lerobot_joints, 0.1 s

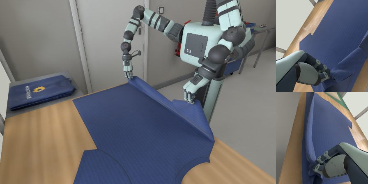R joints 134 50 24 113 21 -19 -78, 439 -222 68, -20 0 -98, 60 79 -12, 0, tips 13 30 105, 18 42 105, 5 43 106, -11 38 102. L joints 149 -13 -36 124 -46 -7 -18, 441 252 160, -19 0 -98, -95 25 18, 0, tips 11 -33 104, 18 -41 105, 3 -41 106, -10 -38 103. Torso joints 684. Base. Camera 913 567 517, -47 -71 -52, -83 55 0
{"right_j1.pos": 133.7, "right_j2.pos": 49.6, "right_j3.pos": 23.7, "right_j4.pos": 113.2, "right_j5.pos": 20.6, "right_j6.pos": -19.1, "right_j7.pos": -77.9, "right_grip.pos": 0, "right_thumb_x.pos": 12.5, "right_thumb_y.pos": 30.4, "right_thumb_z.pos": 105.0, "right_index_x.pos": 18.2, "right_index_y.pos": 42.0, "right_index_z.pos": 105.5, "right_middle_x.pos": 4.6, "right_middle_y.pos": 42.6, "right_middle_z.pos": 105.9, "right_ring_x.pos": -10.6, "right_ring_y.pos": 38.3, "right_ring_z.pos": 101.9, "left_j1.pos": 148.9, "left_j2.pos": -13.3, "left_j3.pos": -36.2, "left_j4.pos": 123.8, "left_j5.pos": -45.7, "left_j6.pos": -7.5, "left_j7.pos": -18.1, "left_grip.pos": 0, "left_thumb_x.pos": 11.2, "left_thumb_y.pos": -33.3, "left_thumb_z.pos": 104.3, "left_index_x.pos": 18.3, "left_index_y.pos": -40.5, "left_index_z.pos": 105.0, "left_middle_x.pos": 3.1, "left_middle_y.pos": -40.6, "left_middle_z.pos": 105.7, "left_ring_x.pos": -10.5, "left_ring_y.pos": -38.2, "left_ring_z.pos": 102.5, "t1.pos": 684.5, "forward.pos": 0.0, "left.pos": 0.0, "turn_left.pos": 0.0}

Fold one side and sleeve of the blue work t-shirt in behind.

{"right_j1.pos": 134.1, "right_j2.pos": 49.9, "right_j3.pos": 23.4, "right_j4.pos": 113.9, "right_j5.pos": 20.8, "right_j6.pos": -18.9, "right_j7.pos": -77.8, "right_grip.pos": 1, "right_thumb_x.pos": 17.4, "right_thumb_y.pos": 65.8, "right_thumb_z.pos": 85.2, "right_index_x.pos": 14.9, "right_index_y.pos": 21.5, "right_index_z.pos": 94.3, "right_middle_x.pos": 4.2, "right_middle_y.pos": 31.7, "right_middle_z.pos": 99.8, "right_ring_x.pos": -10.5, "right_ring_y.pos": 38.7, "right_ring_z.pos": 102.6, "left_j1.pos": 149.1, "left_j2.pos": -13.4, "left_j3.pos": -36.3, "left_j4.pos": 124.5, "left_j5.pos": -45.7, "left_j6.pos": -7.2, "left_j7.pos": -18.6, "left_grip.pos": 0, "left_thumb_x.pos": 16.7, "left_thumb_y.pos": -65.3, "left_thumb_z.pos": 85.9, "left_index_x.pos": 15.4, "left_index_y.pos": -20.6, "left_index_z.pos": 94.1, "left_middle_x.pos": 4.5, "left_middle_y.pos": -29.2, "left_middle_z.pos": 99.1, "left_ring_x.pos": -10.5, "left_ring_y.pos": -38.1, "left_ring_z.pos": 102.5, "t1.pos": 684.4, "forward.pos": 3.5, "left.pos": 0.2, "turn_left.pos": 0.0}
